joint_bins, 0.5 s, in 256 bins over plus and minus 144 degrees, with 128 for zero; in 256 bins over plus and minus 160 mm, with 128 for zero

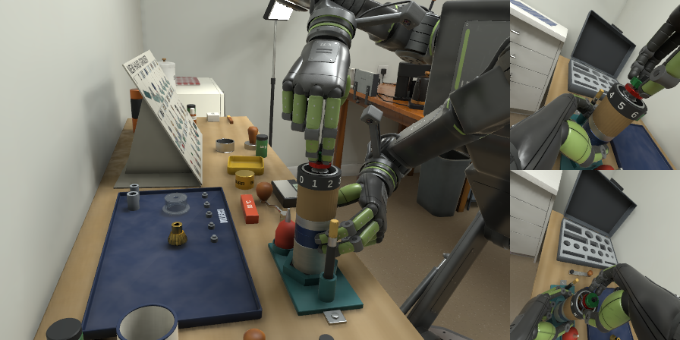R joints 110 22 -104 95 86 -51 38, 520 23 197, 1 0 -100, 76 65 0, 32, tips 15 23 125, 24 70 125, 7 70 125, -10 40 66, -21 39 59. L joints 90 -1 -127 102 31 -109 -144, 520 24 74, 90 -23 -38, -24 -97 0, 47, tips 15 -16 124, 23 -78 125, 6 -78 125, -10 -42 56, -22 -42 51. Torso joints 369. Base. Camera 859 405 350, -49 -80 -35, -86 51 3

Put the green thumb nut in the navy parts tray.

130 116 128 125 120 102 179 86 128 128 128 128 128 128 128 128 128 128 128 128 128 128 128 128 128 128 128 128 128 128 86 128 128 128 128 128 128 128 128 128 128 128 128 128 128 128 128 128 128 128
